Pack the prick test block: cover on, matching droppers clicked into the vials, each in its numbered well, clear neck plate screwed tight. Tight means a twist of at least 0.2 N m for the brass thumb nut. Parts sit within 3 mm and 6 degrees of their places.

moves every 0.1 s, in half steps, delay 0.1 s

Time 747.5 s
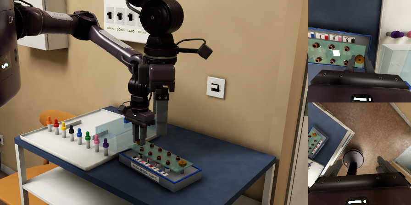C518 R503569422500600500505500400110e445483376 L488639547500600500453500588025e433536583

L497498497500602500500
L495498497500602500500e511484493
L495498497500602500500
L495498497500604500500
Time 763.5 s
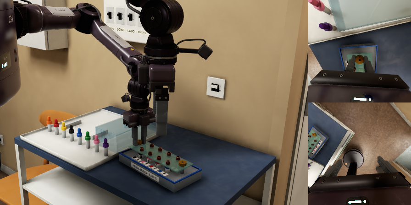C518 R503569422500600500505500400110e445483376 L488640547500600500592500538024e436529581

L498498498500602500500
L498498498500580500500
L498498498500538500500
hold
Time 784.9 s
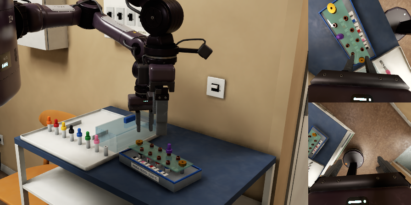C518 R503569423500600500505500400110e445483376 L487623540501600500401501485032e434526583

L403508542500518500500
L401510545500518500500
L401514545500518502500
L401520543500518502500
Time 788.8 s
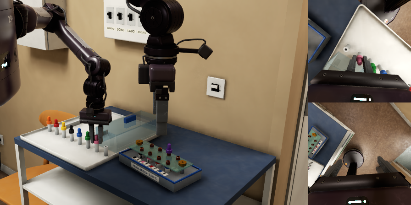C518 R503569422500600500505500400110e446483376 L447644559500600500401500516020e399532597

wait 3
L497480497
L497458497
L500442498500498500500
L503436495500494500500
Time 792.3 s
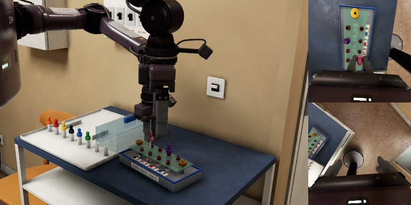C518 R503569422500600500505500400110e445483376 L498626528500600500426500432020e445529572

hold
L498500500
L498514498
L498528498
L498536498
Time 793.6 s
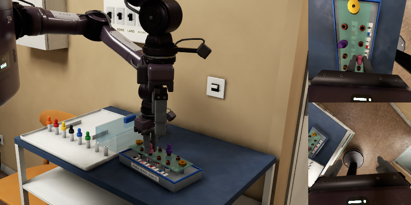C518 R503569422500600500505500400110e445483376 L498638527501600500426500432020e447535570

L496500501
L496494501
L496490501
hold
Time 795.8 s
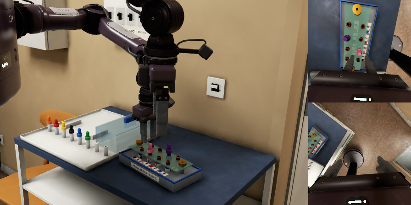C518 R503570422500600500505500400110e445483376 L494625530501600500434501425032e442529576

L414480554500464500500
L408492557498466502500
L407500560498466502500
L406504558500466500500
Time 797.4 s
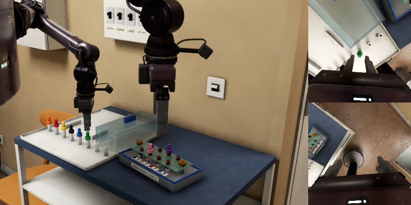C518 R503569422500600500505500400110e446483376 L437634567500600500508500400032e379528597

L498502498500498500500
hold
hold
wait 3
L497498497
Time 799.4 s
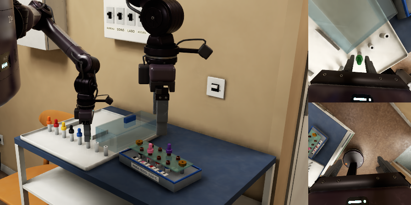C518 R503569423500600500505500400110e446483376 L437644566500600500509500400032e386530598

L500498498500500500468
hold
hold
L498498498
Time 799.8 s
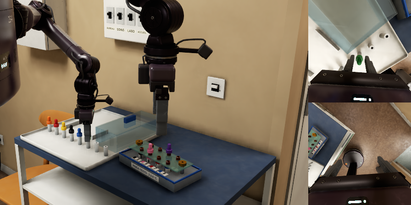C518 R503569423500600500505500400110e446483376 L437644566500600500509500400021e386530598

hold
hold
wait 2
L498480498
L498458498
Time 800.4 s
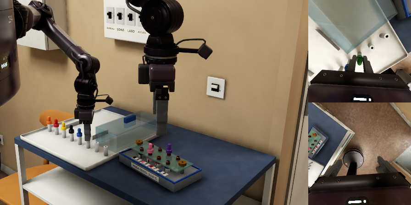C518 R503569423500600500505500400110e446483376 L437644566500600500509500400020e385529598

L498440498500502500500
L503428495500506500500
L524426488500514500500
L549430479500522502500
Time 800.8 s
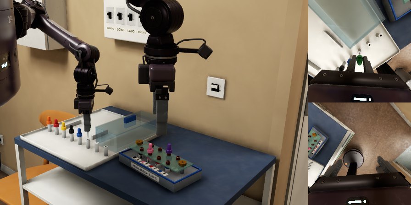C518 R503569422500600500505500400110e446483376 L439628565501600500503500400020e380528597

L573444469500528502500
L591460465500530500500
L598474462500530500500
L596482460502528500500e615492483
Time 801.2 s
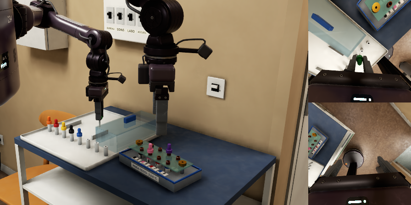C518 R503569423500600500505500400110e446483376 L456619560500600499484499401020e399529597

L596490460502528498500e613490473
L596496462500530498500e607494466
L596504462500530500500e603498457
L596508462500530498500e596500452
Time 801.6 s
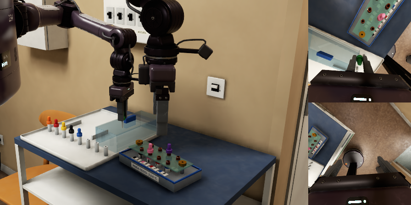C518 R503569422500600500505500400110e445483376 L478618552500600500462500407020e422527590

L588514464502528498500e587504448
L571520470502524498500e569504450
L551520478500520498500e553508462
L530516487500514500500
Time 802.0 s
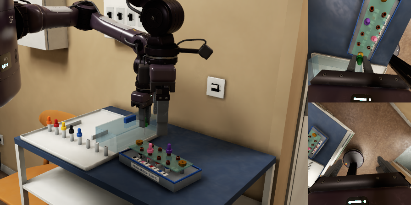C518 R503569422500600500505500400110e445483376 L497623544500600500443500418020e437528580

L513514495500510500500
L504510499500506498500
L500508498500504498500
L500504498
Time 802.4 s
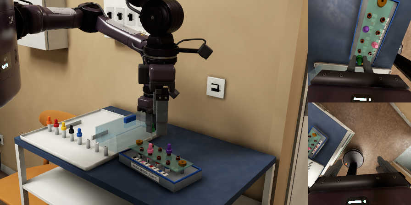C518 R503569422500600500505500400110e445483376 L499625544500600500439500421020e439529578

L500502498
hold
hold
hold
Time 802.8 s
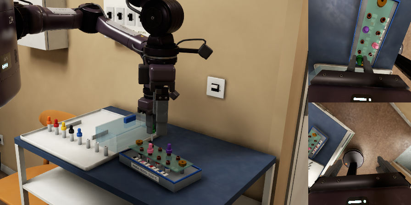C518 R503569422500600500505500400110e445483376 L500626544500600500438500421020e440529578

hold
hold
L496498501
hold
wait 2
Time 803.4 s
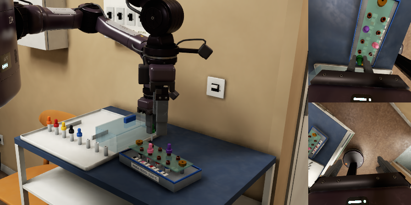C518 R503569422500600500505500400110e445483376 L499626544500600500438500421020e439529578

L498512498
L500528498
L498538498
L498540498
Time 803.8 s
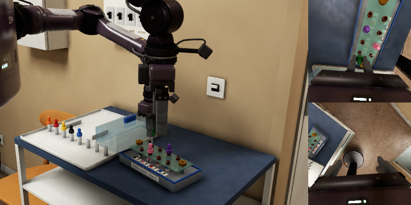C518 R503569422500600500505500400110e445483376 L500633544500600500438500421020e440532577

L498536498
L498528498
L496522501
L498516500
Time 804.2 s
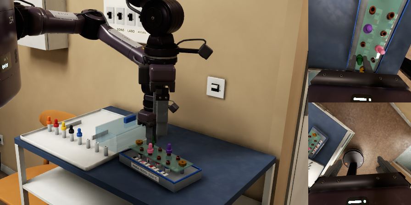C518 R503569422500600500505500400110e445483376 L500638544500600500438500421020e441535576

L496516501
hold
L496508501
L496500501
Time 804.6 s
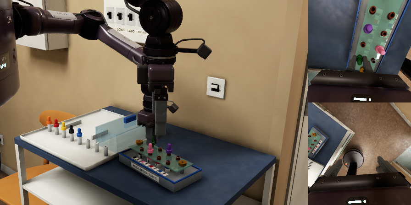C518 R503569422500600500505500400110e446483376 L500638544500600500438500421020e442535576

L498494500
L498490500
L496490499
L496490499
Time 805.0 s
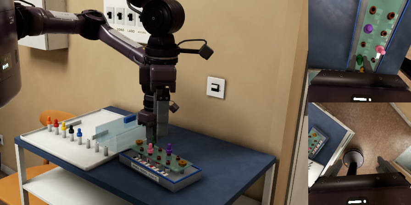C518 R503569422500600500505500400110e445483376 L500637544500600500438500421020e441535576

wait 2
L498494498
L498496498500502500512
L498498498
hold
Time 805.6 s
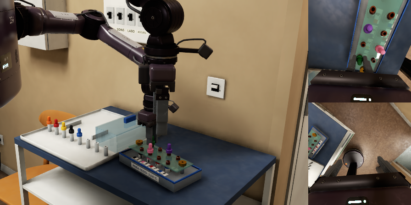C518 R503569422500600500505500400110e445483376 L500637544500600500438500422020e441535576

hold
hold
hold
hold
hold
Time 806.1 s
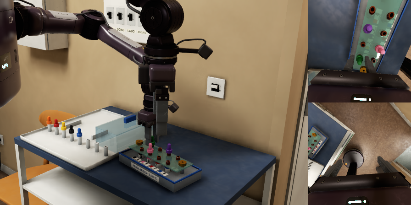C518 R503569422500600500505500400110e445483376 L500637544500600500438500422032e441535576

L496480499
L496462499
L492450502e499472504
L480448504e489472513
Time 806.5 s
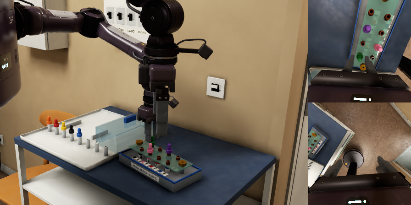C518 R503569422500600500505500400110e445483376 L499631544500600500438500422032e440531578

L457452518
L430466528
L414476536
L404488540
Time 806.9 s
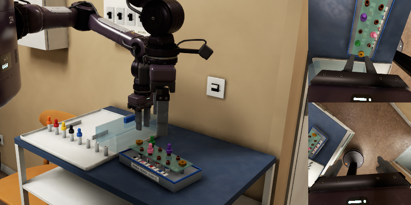C518 R503569422500600500505500400110e445483376 L486623549500600500438500422032e427528587

L404494540
L406500539
L406504539
L404506538500502502500
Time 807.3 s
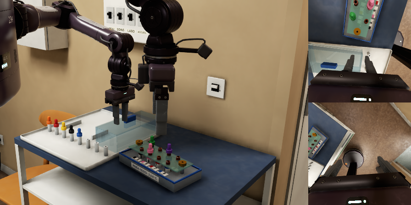C518 R503569423500600500505500400110e445483376 L465623559501600500438500422032e406529596

L404510538
L406512537
L406516537
L408520537
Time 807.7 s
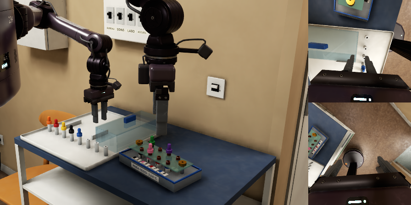C518 R503569423500600500505500400110e445483376 L444626567500600500437500422032e383529598

L419522532e415498486
L436520525e435502486
L454518516
L470518511
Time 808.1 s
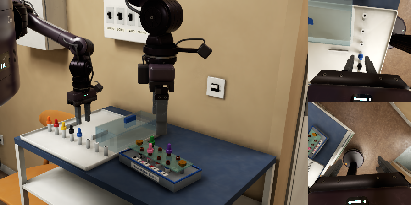C518 R503569423500600500505500400110e446483376 L430630573500600500437500422032e367528595

L483514506
L488510503
L494506501
L496504499
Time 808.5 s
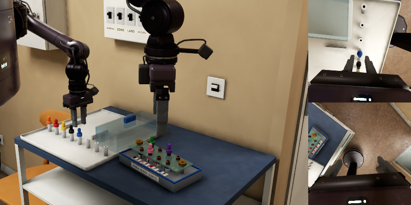C518 R503569423500600500505500400110e446483376 L428633575500600500437500422032e366528594

hold
hold
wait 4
L499500496
hold
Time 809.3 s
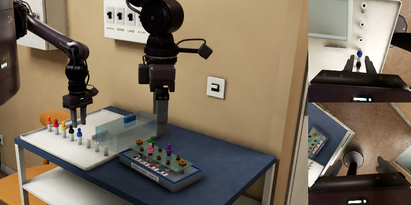C518 R503569423500600500505500400110e446483376 L428634574500600500437500422032e366528594

hold
hold
L496514499
L496530499
L498538498
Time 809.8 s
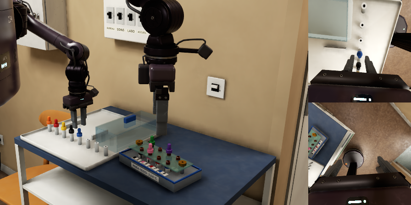C518 R503569422500600500505500400110e446483376 L427636574500600500437500422032e368528595

L498538498
L498528498
L498516498
hold
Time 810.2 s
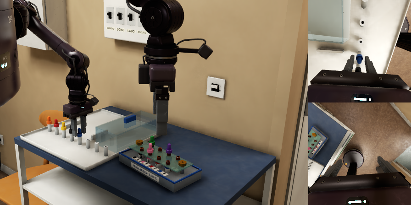C518 R503569423500600500505500400110e446483376 L427644574500600500437500422032e373528596

hold
L498498498502502500468
hold
L500498498500500500500
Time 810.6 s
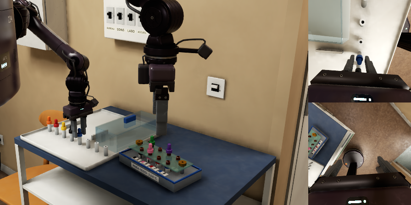C518 R503569422500600500505500400110e446483376 L427644574500600501436500423032e373528596

hold
hold
hold
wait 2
L497478497
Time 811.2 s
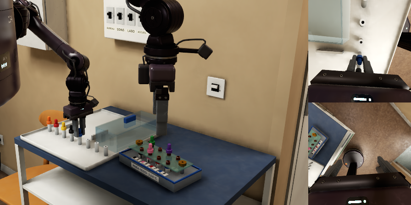C518 R503569423500600500505500400110e446483376 L427644574500600500436500423020e373528596

L497456497
L499442496e466502493
L505436493
L524440478500500500500
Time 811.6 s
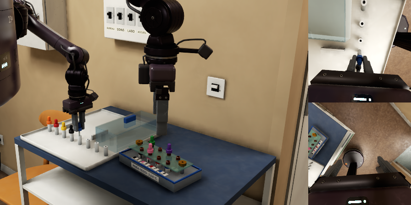C518 R503569423500600500505500400110e446483376 L428633574500600500437500423020e366528594

L549446460
L570454447
L581462439500498500500
L584468434
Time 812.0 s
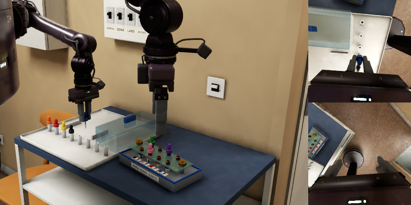C518 R503569422500600500505500400110e446483376 L440623565500600500437500423020e382529597

L583472432
L583476432
L583478432
L583482432e618488468
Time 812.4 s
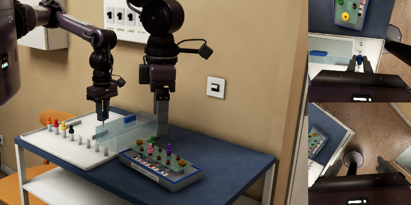C518 R503569422500600500505500400110e446483376 L459618551500600500437500422020e408528595

Re503498505 L585484432e615476456
L587488431500498498500e612464442
L586490434e601466437
L586492434e595478428
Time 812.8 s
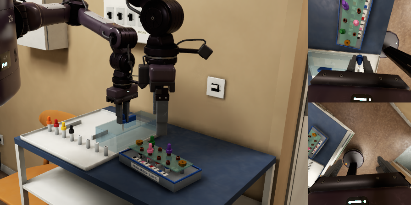C518 R503569422500600500505500400110e445483376 L479615536500600500438500421020e432521584

L584498434e587478421
L584504434e581488414
L584510436500498500500e573504412
L577518440e563518414
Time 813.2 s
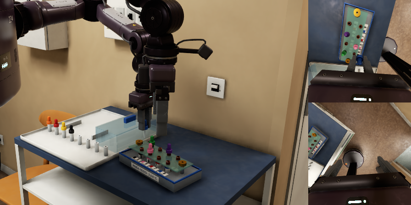C518 R503569422500600500505500400110e445483376 L501616520500600500439500421020e450519566

L566528448e550522421
L547530463
L526530478
L510524492
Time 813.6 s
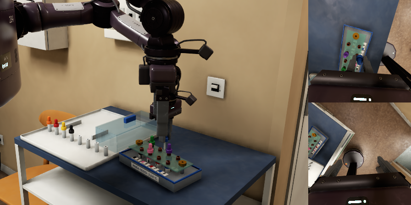C518 R503570422500600500505500400110e445483376 L512622512499600500439500421020e458523553

L502516500500500498500
L498510500
L498508500
L498504500
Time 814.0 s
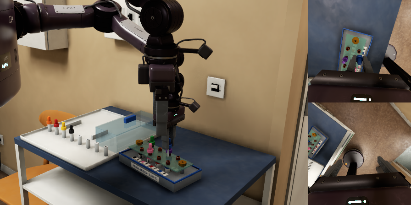C518 R503569422500600500505500400110e445483376 L513625511500600500439500421020e458525552

hold
hold
hold
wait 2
L497498503
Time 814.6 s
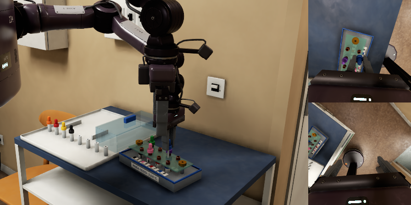C518 R503569422500600500505500400110e445483376 L513626511500600500439500421020e458525552

hold
L497498503
hold
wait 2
L498514500
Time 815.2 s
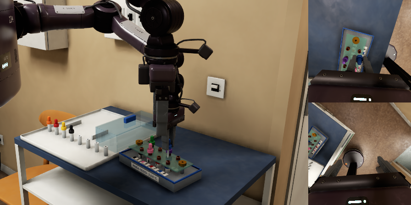C518 R503569422500600500505500400110e445483376 L513626512500600500439500421020e458525552

L498528500
L498538500
L498540500
L496536501
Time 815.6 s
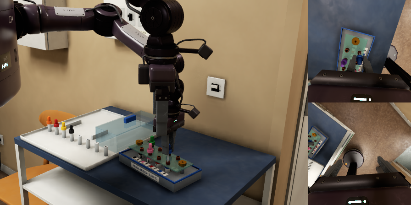C518 R503569422500600500505500400110e445483376 L513633512500600500439500421020e459530550

L498530500
L496524501
L496518501
hold
